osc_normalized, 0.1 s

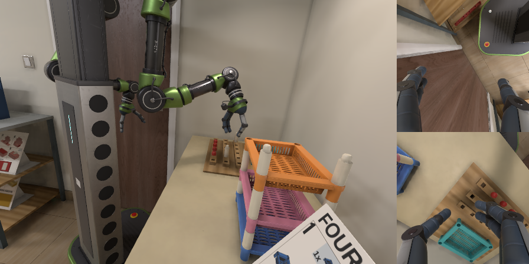R 316 -431 200, -1 0 -100, 21 98 0, 44, tips 0 -31 145, 12 30 146, -12 30 146. L 207 207 92, 29 -3 -96, -95 9 -29, 126, tips 0 75 145, 12 -74 147, -12 -74 147. Base. Camera -393 -796 437, 75 59 -31, 64 -76 8

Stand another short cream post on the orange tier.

[0.103, 0.075, -0.069, -0.002, 0.002, 0.074, 0.30, 0.000, 0.000, 0.000, 0.000, 0.000, 0.000, 0.000, 0.000, 0.000, 0.000, 0.000, 0.000, 0.000, 0.000, 0.000, -1.00, 0.000, 0.000, 0.000, 0.000, 0.000, 0.000, 0.000, 0.000, 0.000, 0.000, 0.000, 0.000]
